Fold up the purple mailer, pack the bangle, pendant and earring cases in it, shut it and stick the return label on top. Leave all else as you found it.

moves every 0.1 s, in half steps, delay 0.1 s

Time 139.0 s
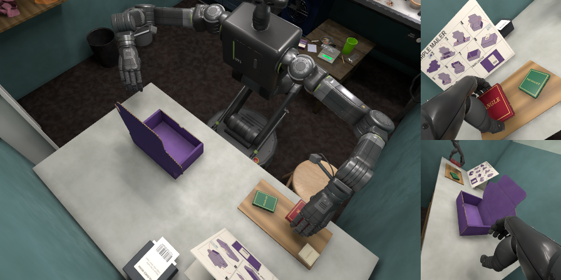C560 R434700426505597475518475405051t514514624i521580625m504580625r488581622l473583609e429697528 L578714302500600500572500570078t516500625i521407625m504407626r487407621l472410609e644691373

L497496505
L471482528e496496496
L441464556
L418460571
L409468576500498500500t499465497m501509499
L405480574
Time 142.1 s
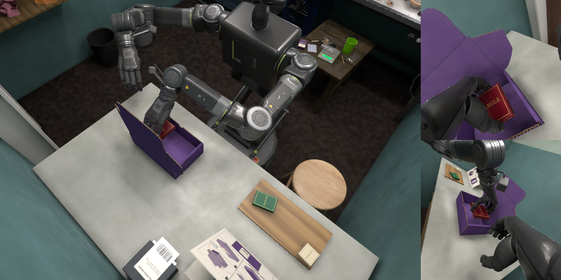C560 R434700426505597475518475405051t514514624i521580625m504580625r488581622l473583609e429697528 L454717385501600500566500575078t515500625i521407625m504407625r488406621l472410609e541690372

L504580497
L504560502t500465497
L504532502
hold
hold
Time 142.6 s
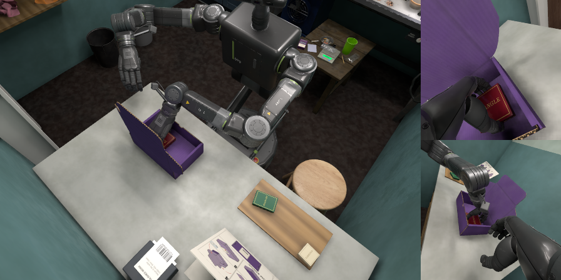C560 R434700426505597475518475405051t514514624i521580625m504580625r488581622l473583609e429696528 L454733384500600500566500575078t515500625i521407625m504407625r488406621l472410609e542698371

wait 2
Lt500467498i499520500
L505498498
L506498496t500469499i499519500
Lt500468498i499520500
L503496499
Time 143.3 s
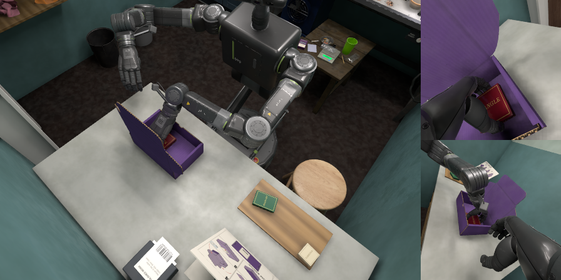C560 R434700426505597475518475405051t514514624i521580625m504580625r488581622l473583609e429697528 L454733384500600500566500575078t515500625i521408625m504407626r488407621l472410609e543698371

Lt501466498
hold
Lt500478500i500513500m500506500r500504500
Lt500495500i500503500m500501500r500501500
Lt500501500i500499500m500499500r500499500l500499500
Lt500501500i500499500m500498500r500498500l500498499
Lt500501500i500498500m500498500r500498500
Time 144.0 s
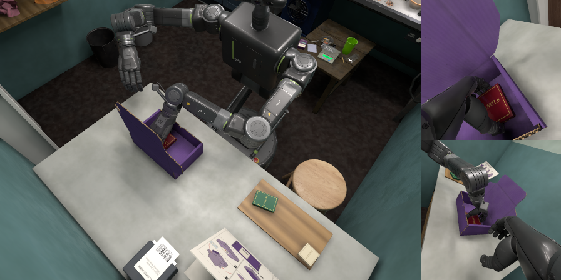C560 R434700426505597475518475405051t514514624i521580625m504580625r488581622l473583609e429697528 L454733384500600500566500575083t515503624i521406625m504405626r487405621l473410609e543698371

Lt500501500i500498500m500498500r500497500l500496499
Lt500505500i500492500m500494500r500492500l500493497
Lt500507500i500494501m500492500l499489495
Lt500505500i500496500r500494500l499490495
Li500499500r500498500l499494497
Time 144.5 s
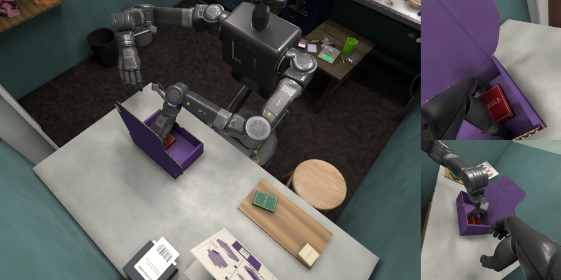C560 R434700426505597475518475405051t514514624i521580625m504580625r488581622l473583609e429697528 L454732384500600500566500575096t515510624i521398625m504397626r487397621l472400604e543698371

Ll500498499
hold
hold
L503452499e496470500
L503408499e490444502
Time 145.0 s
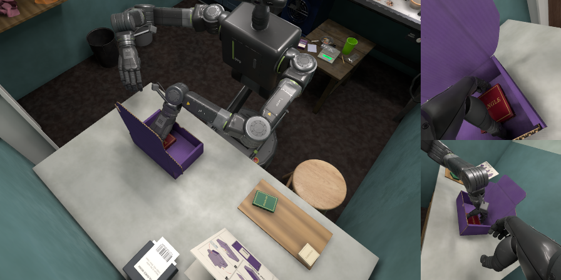C560 R434700426505597475518475405051t514514624i521580625m504580625r488581622l473583609e429697528 L454731383500600500566500575096t515510624i521397625m504396626r487396621l472398603e543697371

L506378505l500499500e489432504
L517390511t500499500m500501500e492442503
L541414503500498500500e515450487
L570444490500496500500t500499501i500501501m500502500r500502500l500501501e547456468
L589470464500494500500m500501500e571472455
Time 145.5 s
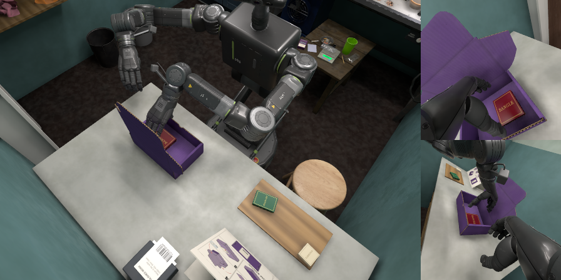C560 R433700427505597475518475405051t514514624i521580625m504580625r488581622l473583609e429697528 L461708384500600499565501576096t515510624i521397625m504397626r487396621l472398604e545683369

L598486446501492498500t500498501i500502501m500502500r500502500e585494450
L598496433501490498500i500501500m500501500e587508454
L597498430501490498500t500498501i500502500m500502500r500502500l500499499e592512458
L597496430500490500500t500495501i500502501m500501500l500501501e596510465
L599496431500490500500t500499500i500501500m500502500r500502500l500498499e599508471
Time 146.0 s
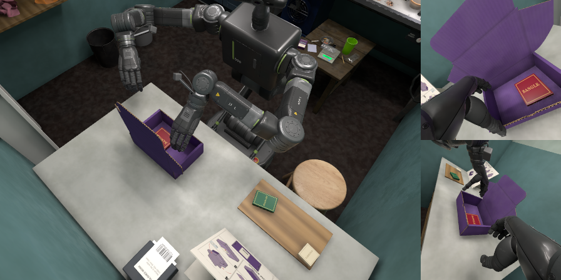C560 R434700426505597475518475405051t514514624i521580625m504580625r488581622l473583609e429697528 L482706370500600500560500580093t515507625i521400626m504399625r487399621l472398604e563683359

L599498431500490500500t500497501i500502500m500501500l500502501
L599496431501492498500t500489502i500507501m500503500r500502500l500503502
L597498430501492498500t500499500i500500499m500502500l500501500
L597496430500490500500t500495501i500503501m500503500r500502500l500502501
L597496430500490500500t500507498i500498499m500501500l500496498
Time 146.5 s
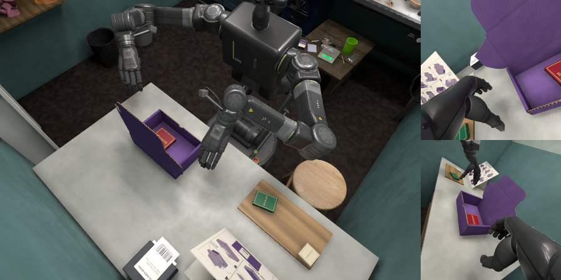C560 R434700426505597475518475405051t514514624i521580625m504580625r488581622l473583609e429696529 L508706352500600500552500585083t516500626i521404626m504402625r487402621l472400604e593686354

L599496431500490500500t499503499i500500499m500501500r500502500l500500501e601504508
L599498431501490498500t499504498m500501500l500503502e598500513
L597496430500490500500t500497500i500501500m500502500r500502500l500505503e593500519
L597498430500490500500t500484502i500509502m500506500e589502524
R502498501 L596500432500490500500t500498500i500502500m500502500r500502500l500497498
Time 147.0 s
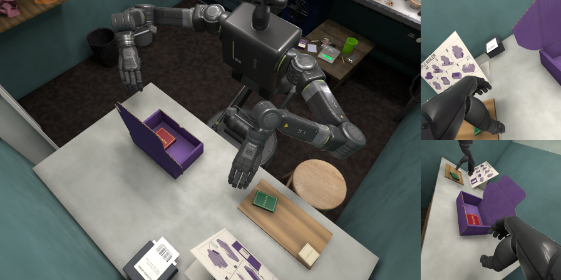C560 R434700426505597475518475405051t514514624i521580625m504580625r488581622l473583609e429696528 L532705334500600500545500589078t515499626i521406626m504406625r487404621l472404606e617687358

L596506432500490500500t500499500i500502500l500499500
L593512434498492499500t500508498i500496499l500501500
L572540449498494499500t500501500i500501500m500501500
L547564468500496500500t500491501i500505501m500503500
L522554486t500501500i499500500m499500500
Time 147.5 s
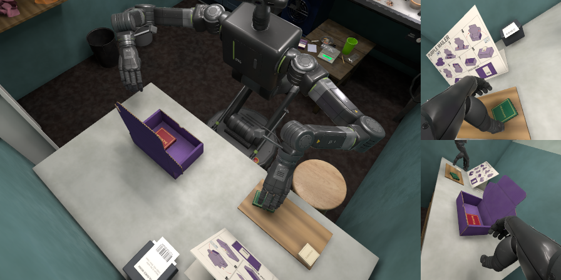C560 R434700426505597475518475405051t514514624i521580625m504580625r488581622l473583609e429697528 L551713321500600500540500592074t515497626i521409626m504407625r488405621l473405607e633689365

Lt500503499i500497500m500498500l500502501
L501500503i500496499m500498500
Ll500501501
hold
Ll500498499
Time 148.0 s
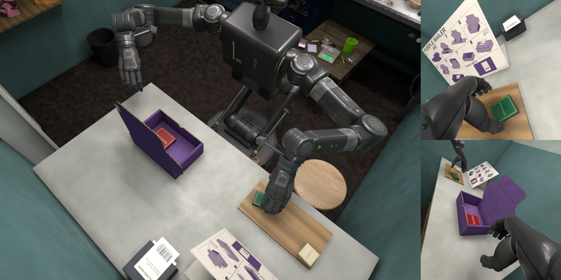C560 R434700426505597475518475405051t514514624i521580625m504580625r488581622l473583609e429697528 L552716320500600500539500592079t515500625i521406625m504406625r488405621l473406607e634689366

hold
L498498504
hold
Ll499497499
hold
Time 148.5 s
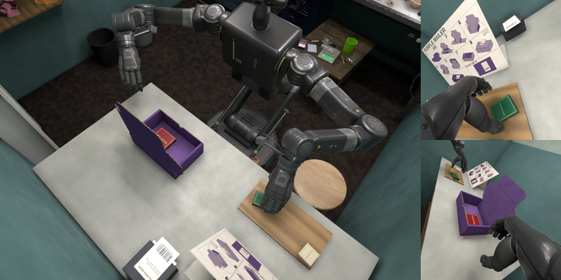C560 R434700426505597475518475405051t514514624i521580625m504580625r488581622l473583609e429697528 L552716320500600500539500592079t515500625i521406625m504406625r488405621l473407608e634689366

hold
L499532502
L499566502
L501580503
L501564503
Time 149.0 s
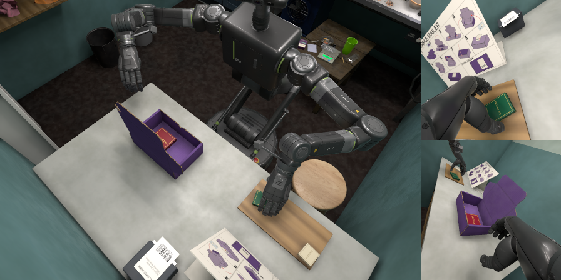C560 R434700426505597475518475405051t514514624i521580625m504580625r488581622l473583609e429697528 L552726320500600500539500592079t515500625i521406625m504406625r488405621l473405607e636691367

L501538503
L501514503
hold
hold
Lt500498500i500503500m500503500r500504500l500502501
Lt500493500i500509500m500508500r500509500l500507502
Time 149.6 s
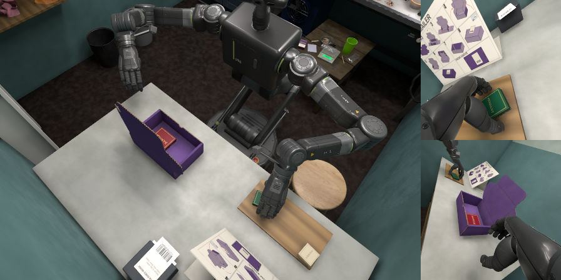C560 R434700426505597475518475405051t514514624i521580625m504580625r488581622l473583609e429697528 L552731320500600500539500592079t515500625i521406625m504406625r488406621l473405607e637692368

Lt500489500i500512500m500512500r500513500l500511502
Lt500489500i500512500m500512500r500513500l500511501
Lt500490500i500505500m500510500r500505500l500506500
Lt500492500i500505500m500505500r500505500l500505500
Lt500495500r500505500l500506500
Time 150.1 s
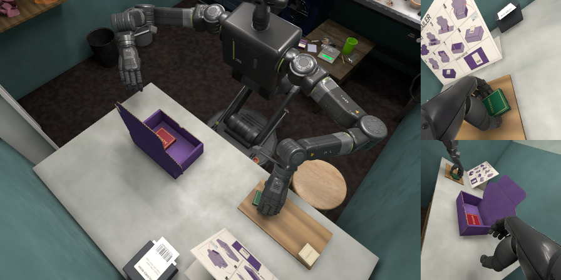C560 R434700426505597475518475405051t514514624i521580625m504580625r488581622l473583609e429697528 L552731320500600500539500592053t515488625i521420625m504421626r488420621l473418609e637692368

Lt501478496i500513498m500506498
Lt503461489i500521496m500511497r500504500
Lt503457486i500523495m500512497r500505499
Lt503459487i499525495m500514497
L499492502t501465490i499522496m501513497l500504500
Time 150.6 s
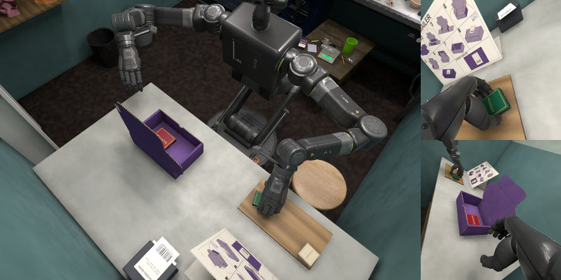C560 R434700426505597475518475405051t514514624i521580625m504580625r488581622l473583609e429697528 L552731320500600500539500592048t516484624i521421625m504422625r487422621l473424609e637692368

L499484502t500472493i500519497m501511498r501504500
L502464501t499479496i500515498m501509499r501503500
L502446501t498484498i500511499m500507499r500502500
L501422503t498488499i500508499m500505499e488482492
L499412502t499490499i500506499m500504499r500501500
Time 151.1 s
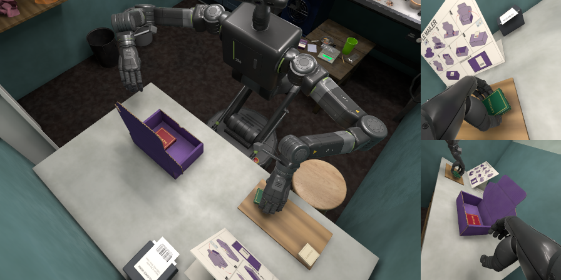C560 R434700426505597475518475405051t514514624i521580625m504580625r488581622l473583609e429697528 L552722320500600500539500592050t515488625i521423626m504423626r487423622l473428609e635690367

L499434502t500491499i500505499m500503499
L501470503t500488499i500506499m500504499
Lt501482498i500509499m500505499r500502500
Lt501474495i500512498m500507498r500503499
Li499513498m500508498
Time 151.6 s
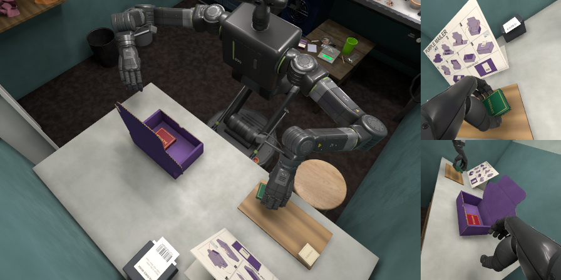C560 R434700426505597475518475405051t514514624i521580625m504580625r488581622l473583609e429697528 L552714320500600500539500592050t515487625i521423625m504423626r487422622l473428609e634689366

L485486517
L457466541498504499500t501478496i500512498
L430458566498508499500t501479496i500512498m501507498
L414466574500510500500t501481497i500511498r500502500
L408480573500510500500
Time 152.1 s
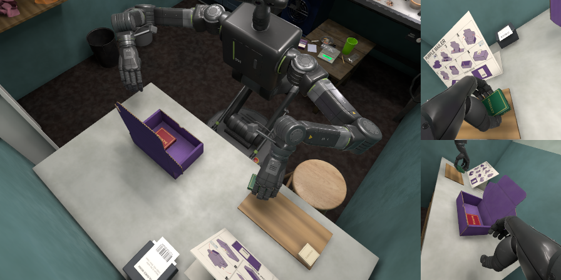C560 R434700426505597475518475405051t514514624i521580625m504580625r488581622l473583609e429697528 L540708330500600500543500590049t515487624i521423625m504423625r487423621l473428609e624688361

L405488569500510500500m500506499e414492471
L403492570500510500500e408490474
L405494569500508500500e403490479
L405498569500508500500t501479497e401492484
L404498568502510501500e395494491
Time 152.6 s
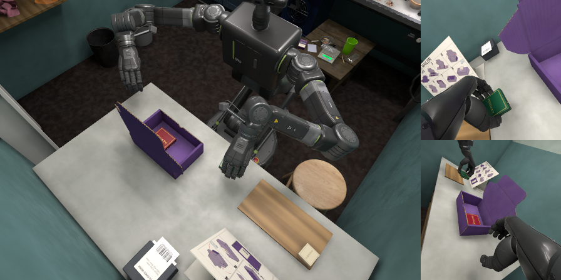C560 R434700426505597475518475405051t514514624i521580625m504580625r488581622l473583609e429697528 L519706345500600500549500587050t515487624i521423625m504423626r487423621l473428609e606687355

L404496568502510501500e394494497
L404498568500510500500e394494503
L406498567499510502500e396490511
L405498569499510502500
L404498568499510502500
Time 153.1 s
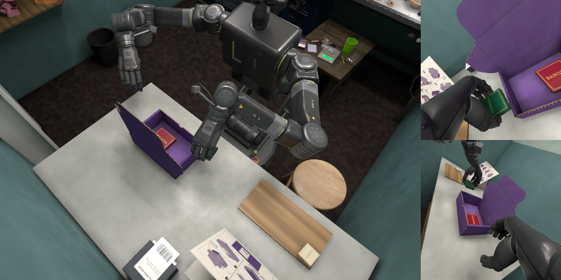C560 R434700426505597475518475405051t514514624i521580625m504580625r488581622l473583609e429696528 L492706363500600500557500582049t515487624i521423625m504423626r487422621l473428609e576684356

L405498567500510500500
L405498567500508500500
L406496567499508502500
L406498567499510502500e410486547
L407498566501510503500e414484551
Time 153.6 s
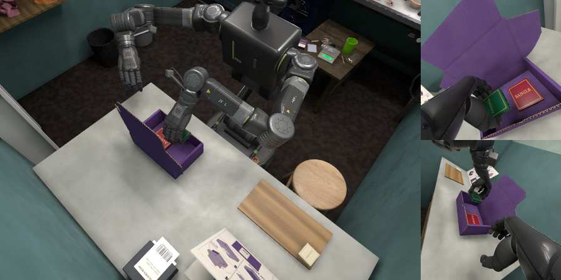C560 R434700426505597475518475405051t514514624i521580625m504580625r488581622l473583609e429696528 L470706378501600500562500578049t515487624i521423625m504423626r487422621l473428609e556683363

L419514547501508503500
L438540516
L465566494
L487584489
L500584496
